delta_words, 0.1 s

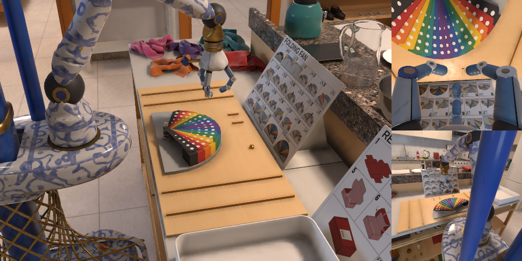R 47 622 1249, 0 100 0, 38 0 92, 39, tips 0 -28 133, 24 13 133, -24 14 132. Base. Camera 1573, -1 52 85, 100 2 0

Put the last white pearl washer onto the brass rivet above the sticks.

R left 52 down 10 near 23 cw 6 close 9t500506498i494497497m505497497 B500500500
